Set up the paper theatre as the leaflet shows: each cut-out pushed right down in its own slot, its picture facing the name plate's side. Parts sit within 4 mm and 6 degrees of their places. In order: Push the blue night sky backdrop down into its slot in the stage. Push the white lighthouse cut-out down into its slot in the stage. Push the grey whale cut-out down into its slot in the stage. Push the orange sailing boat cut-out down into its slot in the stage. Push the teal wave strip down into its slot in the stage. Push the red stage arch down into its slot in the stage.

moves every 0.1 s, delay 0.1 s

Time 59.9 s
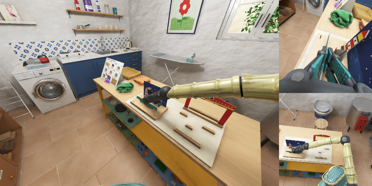C533 R514621404448567554572500569002e617529295

Re500500500
Re500500500
Re500500500
Re500500500
Re500500500
Re500500500
Re500500500
Re500500500
Re500500500
Re500500500
hold
R500501500
R499503500
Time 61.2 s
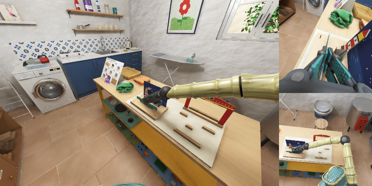C533 R514621404448567554572500569002e617529295

R499504500
R500505500
R500505500
R500505500
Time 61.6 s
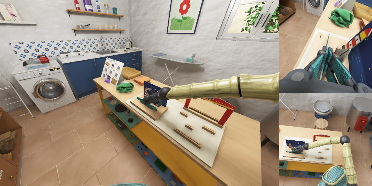C533 R514623404448567553572500569002e616529295

R500503500
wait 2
R500500500
hold
R500501499
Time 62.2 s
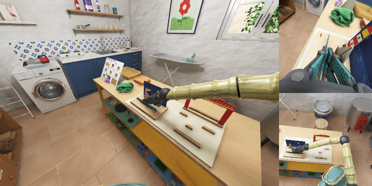C533 R514625404448567554572500569002e615529295

hold
hold
hold
R500502500
R500505500
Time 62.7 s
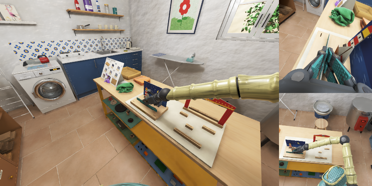C533 R514625404448567554572500569002e615529295

R500506500
R500505500
hold
hold
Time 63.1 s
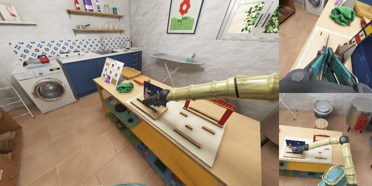C533 R514627404448567554572500569002e615529296

R500502500500500500514
R500501500500500499503
hold
R499499500500500500500
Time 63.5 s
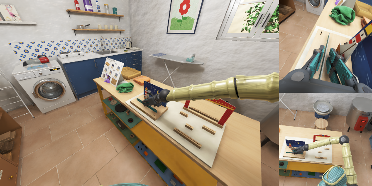C533 R514627404449567554572500569007e614528296

hold
hold
hold
hold
R500498500
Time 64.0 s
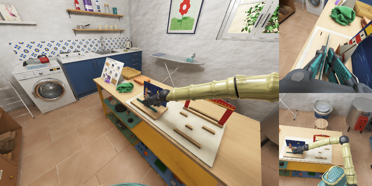C533 R514627404449567554572500569008e614529296

R500495500
R500491500
R500488500
R500487500
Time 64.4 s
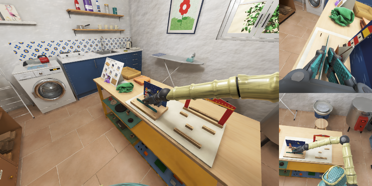C533 R514623404449567554572500569008e616529295

R500488500
R500491500
R499494500
R499497500
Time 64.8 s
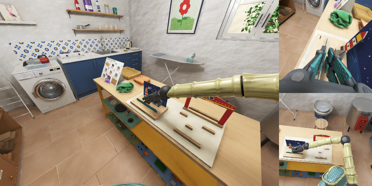C533 R514620404449567554572500569008e617528294

hold
hold
R501495499500500500514
R502488497
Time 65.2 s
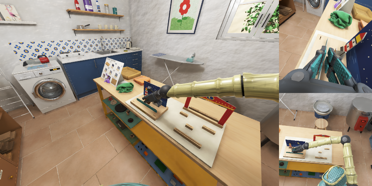C533 R514619404449567554572500569008e617528294

R506482492
R512478487
R521475483e523491476
R529474480
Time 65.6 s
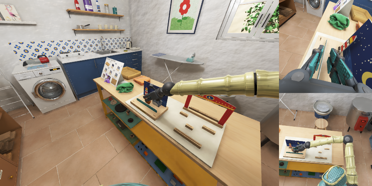C533 R518611400449567554572500569022e621526289

R535475479
R540477481500500501500
R544479483
R545481484
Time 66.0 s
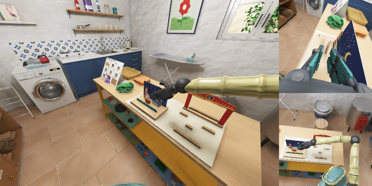C533 R536599391449566555573500569022e640526271

R547482485
R547483486501499500500e533518465
R548484487e530518465
R548485488500500501500e527519466
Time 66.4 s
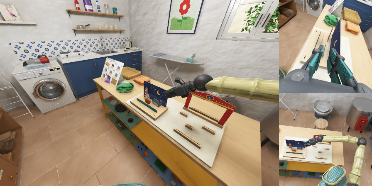C533 R556592384448565555572499569022e654534256

R548485489e524518467
R548485489500500501500
R548486488
R549486488
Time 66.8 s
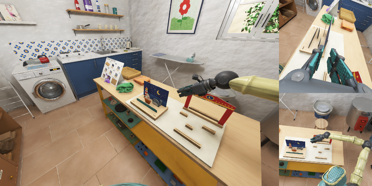C533 R575586380448565555573500569022e662540245

R548487488501500500500
R548488488
R549488488
R549490489
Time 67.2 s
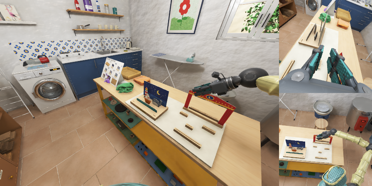C533 R596580375448564556573499569022e669546232

R546492491500500501500
R542495494
R535498499
R527501503
